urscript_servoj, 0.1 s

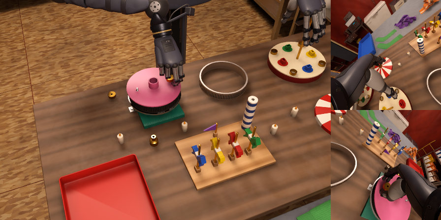R joints 114 62 -111 122 66 -67 67, 515 -240 101, 0 -1 -100, 100 -2 0, 29, tips 15 25 124, 24 67 125, 6 70 126, -10 41 66, -22 39 60. L joints 97 26 -67 88 63 -97 54, 614 107 247, 0 -1 -100, -100 0 0, 96, tips 15 12 123, 21 -106 124, 4 -106 125, -13 -107 122, -28 -104 102. Torso joints 618. Base. Camera 1232 -536 833, -61 23 -76, 37 93 -2
servoj([1.9938, 1.0877, -1.9406, 2.1375, 1.1461, -1.1745, 1.1707]) # right
rq_move(179) # right
set_thumb([0.015, 0.025, 0.124]) # right
set_index([0.024, 0.067, 0.125]) # right
set_middle([0.006, 0.070, 0.126]) # right
set_ring([-0.010, 0.041, 0.066]) # right
set_little([-0.022, 0.039, 0.060]) # right
servoj([1.6931, 0.4616, -1.1625, 1.5313, 1.0981, -1.6949, 0.9448]) # left
rq_move(0) # left
set_thumb([0.015, 0.012, 0.123]) # left
set_index([0.021, -0.106, 0.124]) # left
set_middle([0.004, -0.106, 0.125]) # left
set_ring([-0.013, -0.107, 0.122]) # left
set_little([-0.028, -0.104, 0.102]) # left
set_torso([0.618])
set_base([0.000, 0.000, 0.0000])

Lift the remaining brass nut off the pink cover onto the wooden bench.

servoj([1.9980, 1.0962, -1.9356, 2.1352, 1.1556, -1.1759, 1.1519]) # right
rq_move(178) # right
set_index([0.024, 0.069, 0.125]) # right
set_middle([0.007, 0.069, 0.125]) # right
set_little([-0.021, 0.039, 0.060]) # right
servoj([1.6899, 0.4645, -1.1608, 1.5327, 1.0991, -1.6911, 0.9431]) # left
